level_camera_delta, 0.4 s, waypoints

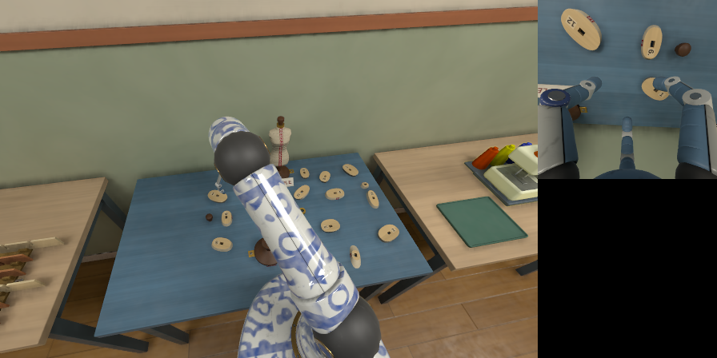R -134 672 559, 1 100 -1, -96 1 29, 82, tips 0 -49 147, 42 24 147, -42 24 147. Base. Camera 802, 0 76 66, 100 0 0

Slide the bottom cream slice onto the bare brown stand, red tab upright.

R427574521500510501501t500500500i500500500m500500500 B500500500
